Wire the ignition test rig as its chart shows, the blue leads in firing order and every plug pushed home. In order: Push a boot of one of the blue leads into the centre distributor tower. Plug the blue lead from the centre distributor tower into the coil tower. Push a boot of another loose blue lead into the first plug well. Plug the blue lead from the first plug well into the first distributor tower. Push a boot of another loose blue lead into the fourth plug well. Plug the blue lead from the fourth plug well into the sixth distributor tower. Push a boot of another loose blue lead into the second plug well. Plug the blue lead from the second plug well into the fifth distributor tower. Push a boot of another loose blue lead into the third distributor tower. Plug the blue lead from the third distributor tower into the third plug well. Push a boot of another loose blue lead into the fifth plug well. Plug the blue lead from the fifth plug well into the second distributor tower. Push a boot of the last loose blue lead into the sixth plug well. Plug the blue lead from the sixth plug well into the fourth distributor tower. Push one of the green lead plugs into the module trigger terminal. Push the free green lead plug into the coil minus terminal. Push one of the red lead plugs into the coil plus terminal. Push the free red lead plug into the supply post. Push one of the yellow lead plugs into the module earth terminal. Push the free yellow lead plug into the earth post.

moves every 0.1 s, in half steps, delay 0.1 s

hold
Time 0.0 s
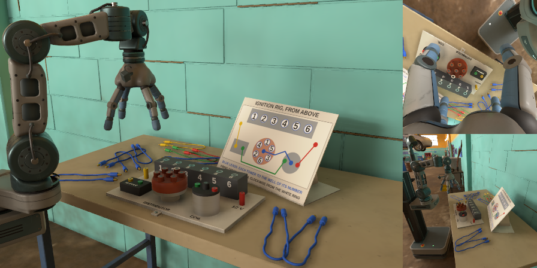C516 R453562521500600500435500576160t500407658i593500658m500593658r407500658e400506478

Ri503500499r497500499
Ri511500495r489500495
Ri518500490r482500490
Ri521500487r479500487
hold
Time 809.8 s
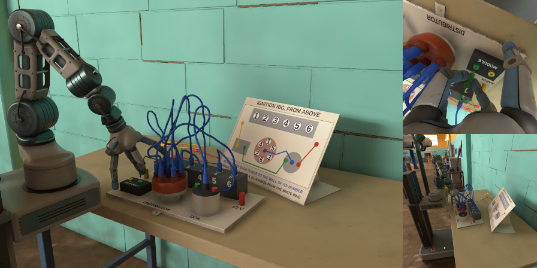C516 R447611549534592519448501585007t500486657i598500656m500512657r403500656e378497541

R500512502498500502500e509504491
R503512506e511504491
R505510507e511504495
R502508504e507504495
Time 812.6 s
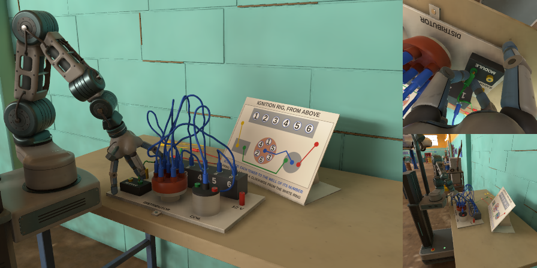C516 R447615549533592520448500585007t500486657i598500656m500512657r403500656e381498539

hold
hold
R496506498
R496502498
R500500500
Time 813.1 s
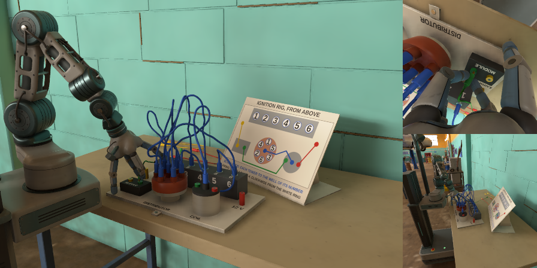C516 R447614549532592520448500585007t500486657i598500656m500512657r403500656e381498539

R502498500
R506498503
R508498505
hold
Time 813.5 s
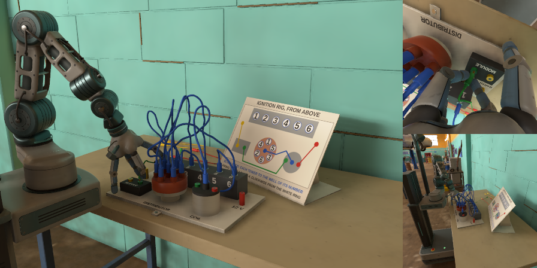C516 R447614550532593520448500585007t500486657i598500656m500512657r403500656e381498539

hold
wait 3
R502502500
R502506500
R502508500
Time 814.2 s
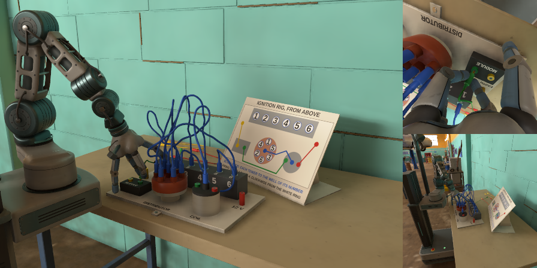C516 R448614550532593520448500585007t500486657i598500656m500512657r403500656e382498539

R500508500
hold
hold
R494504495
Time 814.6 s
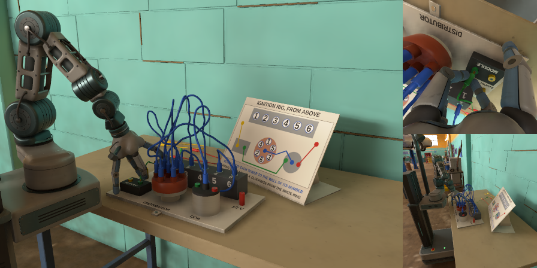C516 R448615550532593520448500585007t500486657i598500656m500512657r403500656e383499539

R493504493
R491504493498500502500
R491504493498500504500
R489506493498500504500
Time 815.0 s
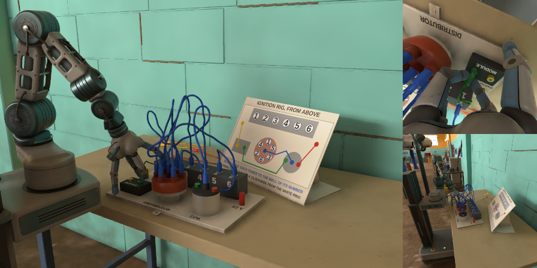C516 R447615550532593520448500585007t500486657i598500656m500512657r403500656e382498539

R489508493498500504500
hold
R496504498
hold
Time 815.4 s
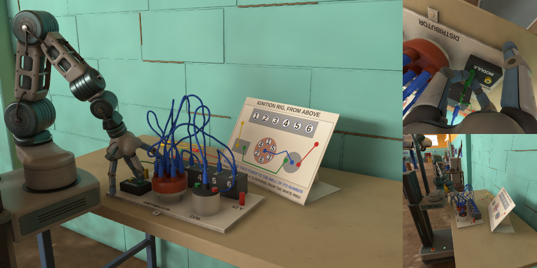C516 R446615549531593519448500585007t500486657i598500656m500512657r403500656e382498539

hold
R496510498t500516491i501500499m500475484r498500499
R496516498t500522486m500468476
R496520498m500467475r499500500
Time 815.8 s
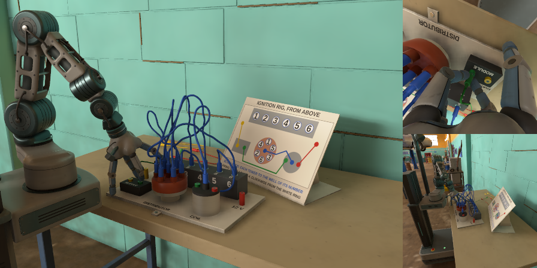C516 R446616549531593519447500585006t500486657i598500656m500511657r402500656e382498539

R498522498i499500500
Rm500468477r501500500
R496518498
hold
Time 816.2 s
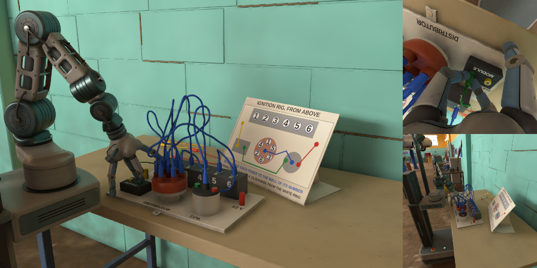C516 R446617549531593519447500585006t500487656i597500655m500512656r402500656e384499539

hold
hold
R496504496
R496500496t500516491m500474484
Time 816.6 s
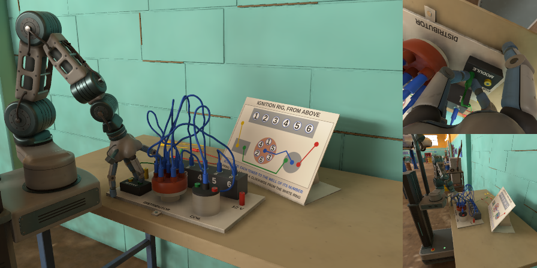C516 R446617549531593519447500585006t500487656i597500656m500512657r402500655e383499539

R496500498t500506497m500491495
Rt500499500m500501500
Rt500497500m500503500
Rt500495500m500504499
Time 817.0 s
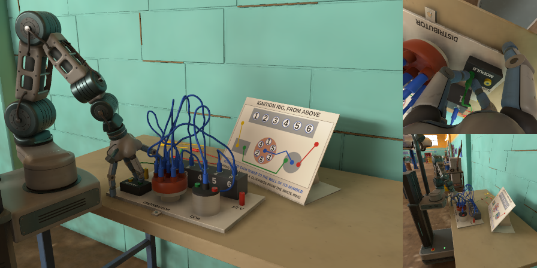C516 R446617549530593519448500585009t500486656i597500656m500514657r402500655e383499539

Rt500492500i512500494m500507499r488500494
Rt500494501i518500490m500507500r482500489
Ri515500491m500505501r485500491
Ri514500490r486500490
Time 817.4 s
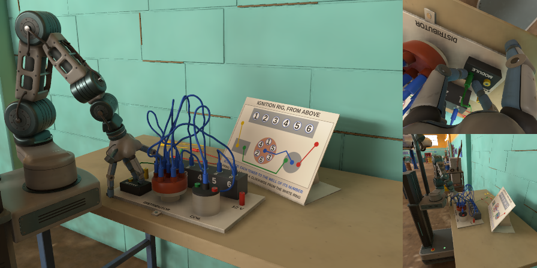C516 R445617548530594519448500585023t500479657i609500650m500521657r391500649e383499539

Ri512500491r491500493
Rr492500494
Ri506500495r494500496
Rr496500497
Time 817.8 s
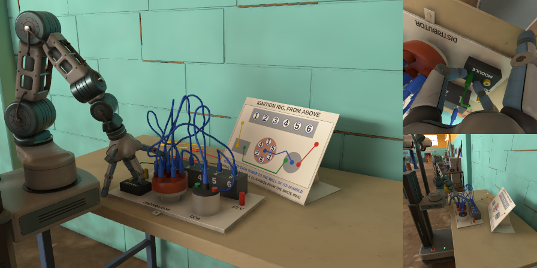C516 R445617549530594519448500585025t500478657i622500640m500522658r379500641e383499539

Rr498500498
hold
R500498498500500502500
R494486495495500510500
R484472496490506519500
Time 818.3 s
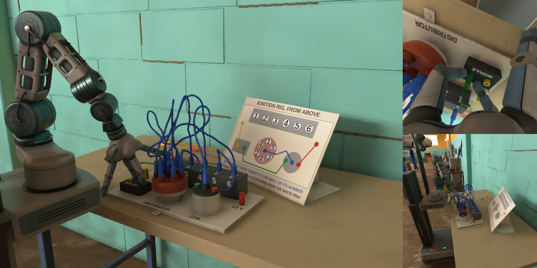C516 R445617548529594518448500585025t500478657i624500638m500522658r376500638e382498540

R469458511487526529500
R457450530488552537500
R450450555490574535500
R448456575493584529500
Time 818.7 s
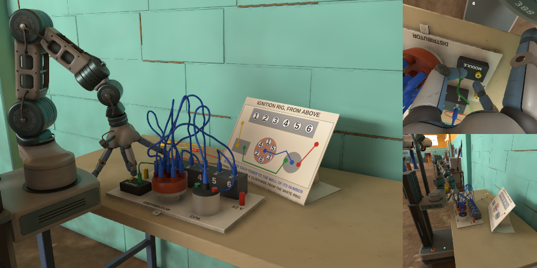C516 R437608552511599506472497596025t500478657i624500638m500522658r376500638e375497544

R452462595494580517500
R460468610497572510500
R465472619499564506500
R471476624502560502500
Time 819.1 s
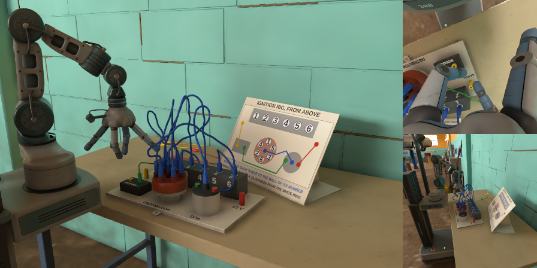C516 R428600573501600499528501596025t500478657i624500638m500522658r376500638e373497545

R483480627502560500500
R499484629502560500500
R521492627504558500500
R542500621504556500500
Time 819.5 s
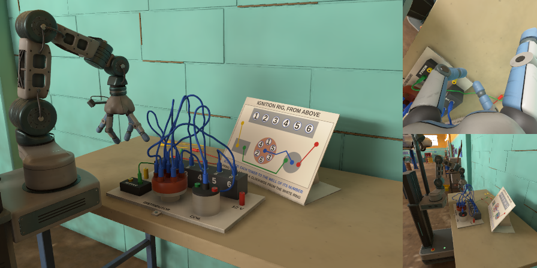C516 R425596596500600499562501578025t500478657i624500638m500522658r376500638e379498552

R561508613502550500500e571538586
R577516605502546500500
R584520599504544500500
R588520596504544500500
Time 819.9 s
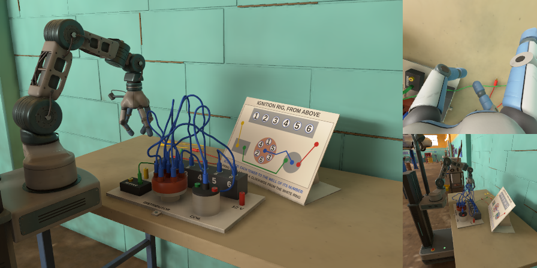C516 R439598622500600498589501546025t500478657i624500638m500522658r376500638e398508574

R589522594502542498500
R587524592502540498500
R584530583504536498500
R581536573504530498500
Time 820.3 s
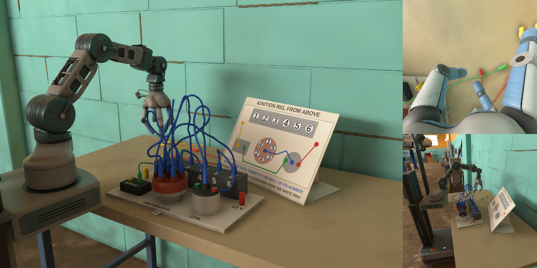C516 R457602642500600498598501517025t500478657i624500638m500522658r376500638e416521589

R574542562502524500500
R565544553502518500500
R550538537504512498500
R534526524504508498500
